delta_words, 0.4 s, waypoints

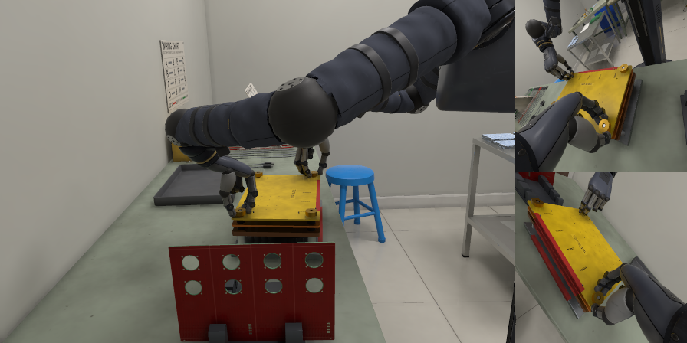R 136 339 1098, -1 100 0, -95 0 -31, 21, tips 15 27 124, 24 63 126, 6 63 125, -10 40 66, -22 39 59. L -56 338 846, 1 100 0, -79 1 -61, 20, tips 15 -28 124, 24 -63 126, 6 -63 126, -10 -40 66, -21 -39 60. Base. Camera 448, -1 29 96, 100 5 0

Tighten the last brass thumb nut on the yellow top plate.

R right 0 close 18t502518494i499489497m500490496r500500498l501500499 L right 0 close 18t502477492i498513496m499510495r500500498l500500497 B500500500
